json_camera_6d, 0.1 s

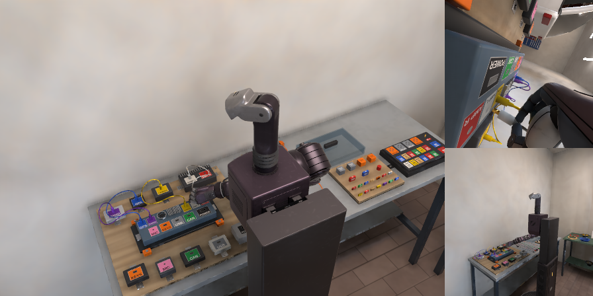R -120 187 1645, -65 -9 75, -70 45 -56, 0, tips 14 31 90, 16 45 92, 6 37 53, -9 36 47, -18 35 42. Base. Camera 1311, -6 -75 -65
{"arm": {"position": [-0.120, 0.187, 1.645], "rotation": [0.284, 0.890, 0.357, -0.701, 0.447, -0.555], "gripper": 0.000, "thumb": [0.014, 0.031, 0.090], "index": [0.016, 0.045, 0.092], "middle": [0.006, 0.037, 0.053], "ring": [-0.009, 0.036, 0.047], "little": [-0.018, 0.035, 0.042]}, "base": [0.000, 0.000, 0.000]}

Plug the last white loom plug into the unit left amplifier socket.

{"arm": {"position": [-0.125, 0.186, 1.650], "rotation": [0.283, 0.896, 0.342, -0.696, 0.437, -0.570], "gripper": 0.001, "thumb": [0.015, 0.037, 0.087], "index": [0.017, 0.039, 0.088], "middle": [0.006, 0.038, 0.053], "ring": [-0.009, 0.036, 0.047], "little": [-0.018, 0.035, 0.042]}, "base": [0.000, 0.000, 0.000]}
